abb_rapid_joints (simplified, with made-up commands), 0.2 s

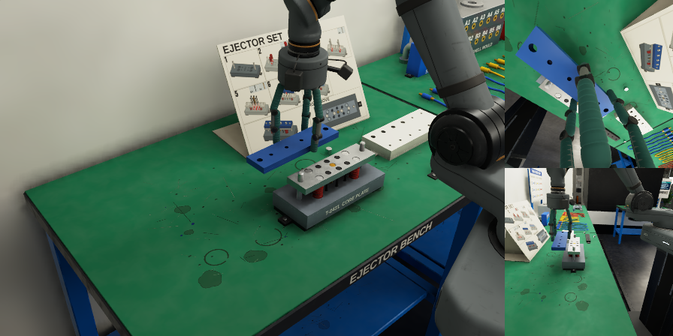R joints 24 -9 29 99 -17 61 -105, 568 -164 141, 0 -1 -100, 96 -28 0, 82. Torso joints 761. Base. Camera 92 699 722, 47 -68 -56, -82 -57 0
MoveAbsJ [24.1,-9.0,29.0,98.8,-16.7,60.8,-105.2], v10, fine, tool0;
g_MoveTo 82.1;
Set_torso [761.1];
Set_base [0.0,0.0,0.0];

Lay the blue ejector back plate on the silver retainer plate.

MoveAbsJ [27.1,-8.8,25.0,105.1,-14.8,58.9,-108.6], v200, fine, tool0;
g_MoveTo 71.1;
Set_base [0.0,-0.1,0.0];
